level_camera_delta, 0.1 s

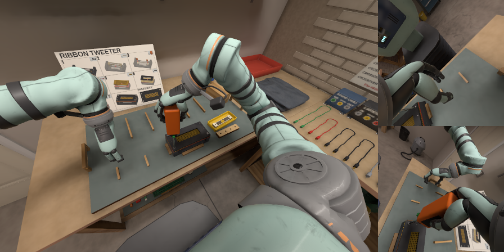R -31 280 256, -2 100 1, -100 -2 -1, 36, tips 10 13 104, 18 61 105, 4 64 106. L -212 377 199, -13 97 21, -50 -24 83, 37, tips 13 -15 104, 18 -64 105, 3 -65 106. Base. Camera 515, 5 77 64, 100 -7 0

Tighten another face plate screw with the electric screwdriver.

R501498500500487499485t512528492i498482495m498487496 L500500500t500501501 B500500500
